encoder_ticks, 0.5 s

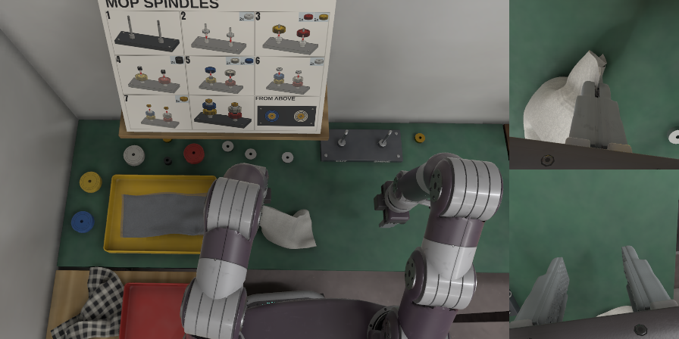R joints 11 39 -2 133 -1 11 -96, 360 -249 122, -1 0 -100, -100 9 1, 55. L joints -16 31 30 99 -1 21 -79, 410 89 97, -1 1 -100, 100 -9 -1, 2. Torso joints 754. Base. Camera 105 100 1287, 32 -2 -95, -7 -100 -1
2176,2493,2023,3559,2042,2169,960,55,1866,2396,2388,3173,2042,2288,1152,2,754,0,0,2048

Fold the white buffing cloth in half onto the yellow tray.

2176,2493,2023,3558,2041,2169,961,55,1903,2455,2400,3133,2042,2258,1116,4,754,0,0,2048
